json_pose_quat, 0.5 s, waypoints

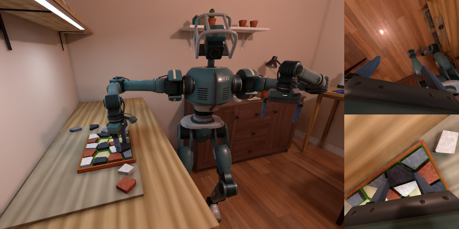R 316 -479 56, 0 7 -100, 99 -15 -1, 67. L 357 223 186, -1 0 -100, -50 -87 0, 110. Base. Camera 1005 -291 462, -93 6 -36, 7 100 -1
{"right": {"position": [0.316, -0.479, 0.056], "rotation": [0.024, -0.757, -0.653, -0.023], "gripper": 0.067}, "left": {"position": [0.357, 0.223, 0.186], "rotation": [0.001, 0.967, -0.256, -0.005], "gripper": 0.110}, "base": [0.000, 0.000, 0.000]}

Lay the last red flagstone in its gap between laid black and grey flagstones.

{"right": {"position": [0.316, -0.479, 0.054], "gripper": 0.082}, "left": {"position": [0.356, 0.224, 0.185], "rotation": [0.003, 0.965, -0.261, -0.003]}}
